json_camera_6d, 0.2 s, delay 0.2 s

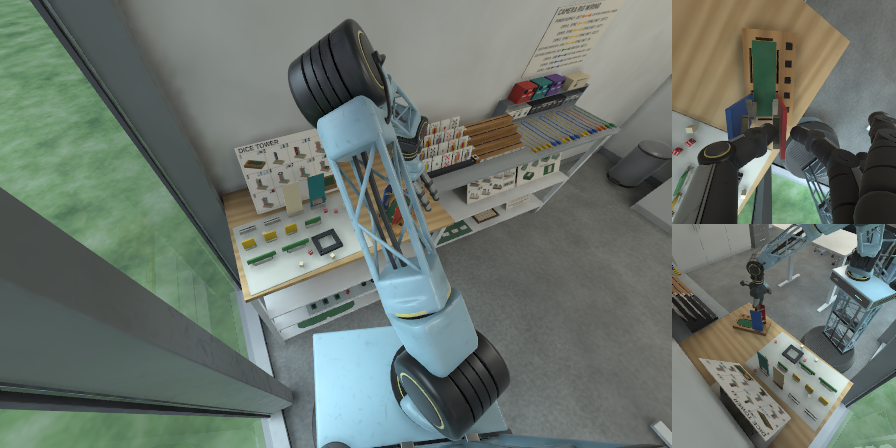R 263 -123 1002, 14 60 79, 77 43 -47, 17, tips 0 -21 176, 30 113 166, 0 19 178, -30 113 166. Camera 929, 0 -60 -80
{"arm": {"position": [0.263, -0.123, 1.002], "rotation": [0.620, -0.675, 0.401, 0.772, 0.431, -0.468], "gripper": 0.017, "thumb": [0.000, -0.021, 0.176], "index": [0.030, 0.113, 0.166], "middle": [0.000, 0.019, 0.178], "ring": [-0.030, 0.113, 0.166]}}

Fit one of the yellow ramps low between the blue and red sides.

{"arm": {"position": [0.263, -0.141, 0.978], "rotation": [0.620, -0.675, 0.400, 0.772, 0.431, -0.467], "gripper": 0.016, "thumb": [0.000, -0.021, 0.176], "index": [0.030, 0.124, 0.158], "middle": [0.000, 0.018, 0.178], "ring": [-0.030, 0.124, 0.158]}}
